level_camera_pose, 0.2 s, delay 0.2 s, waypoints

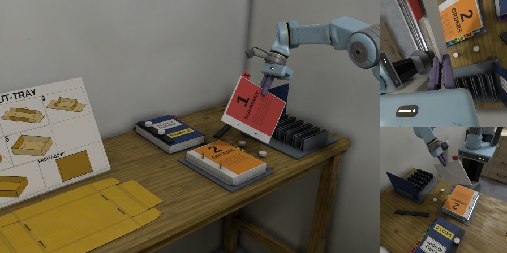R 241 494 1391, -39 83 -40, -50 17 85, 4. Base. Camera 1531, 1 41 91, 100 -3 0
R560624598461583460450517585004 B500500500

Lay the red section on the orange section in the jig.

R551633592452569446499561579000
